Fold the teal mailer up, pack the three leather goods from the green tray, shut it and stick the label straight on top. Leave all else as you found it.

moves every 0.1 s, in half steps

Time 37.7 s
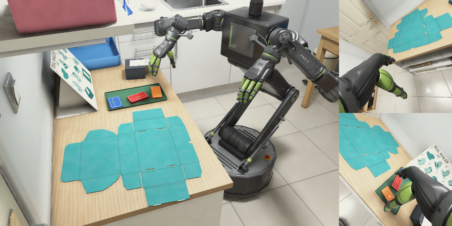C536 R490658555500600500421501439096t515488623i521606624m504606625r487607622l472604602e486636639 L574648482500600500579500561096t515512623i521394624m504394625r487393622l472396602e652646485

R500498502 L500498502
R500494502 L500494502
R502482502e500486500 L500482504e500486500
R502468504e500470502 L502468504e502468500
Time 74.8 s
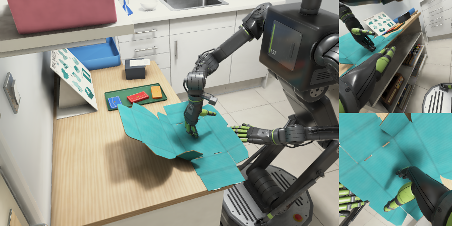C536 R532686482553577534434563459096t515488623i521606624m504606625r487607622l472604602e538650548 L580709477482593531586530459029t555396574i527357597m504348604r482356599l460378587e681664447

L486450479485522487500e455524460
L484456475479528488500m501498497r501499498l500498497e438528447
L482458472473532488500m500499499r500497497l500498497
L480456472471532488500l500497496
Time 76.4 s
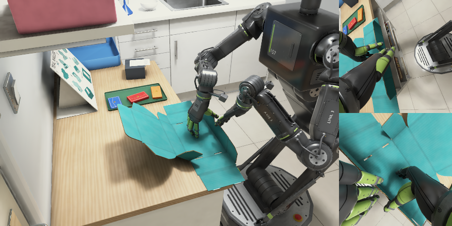C536 R534688484539589525425546452096t515487623i522607624m505606624r487607622l472604602e539652559 L564680461520593469551464422030t555396574i527357597m505347602r487359602l459377584e612667417

R509528511495500508500i499499500m498524494 L501496490500504500500r494495493e501492484
Rm498520495 L512490475496512498500r493495492e503476460
R500522506505500492500m499517496 L524492456494518496500r493496492e515460435
Rm499516497 L531500436494518496500e537446417
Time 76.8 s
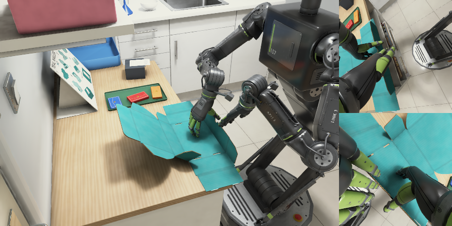C536 R536690484529594519421534450096t516486623i521606624m504612623r487607622l472604602e540653563 L568678456518592465544461419030t555396574i527357597m505347602r480355597l460377585e613662409

Rm499515498 L536508427496512498500r501500498e558436408
Rt499503501m499514498 L534514425498506498500r503501502e571430415
Rm500513498 L532518426500504498500r503500502e577438436
L532520426500504498500r502501502
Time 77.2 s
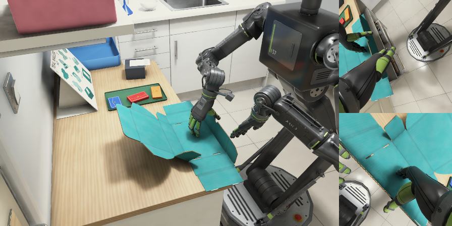C536 R536690484528594518420534450096t515486622i521606624m503611624r487607622l472604602e540653563 L576680440517591462538459417030t555396574i527357597m505347602r481355596l460377585e628648392

Rt499504501m500512498 L527518434498504498500
Rm500511498 L520512447
Rm501510499 L513508467
L503504486
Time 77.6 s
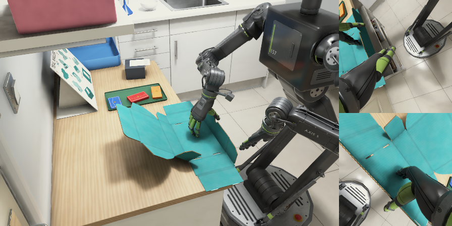C536 R536690484528594518420534450096t515488623i521606624m503610624r487607622l472604602e540653563 L581683428517591461536458417030t555396574i527357597m505347602r482356597l460377585e640638385

Rm501509500
hold
Rm501508500
hold
Rm501508500
Rt500503501m501507500
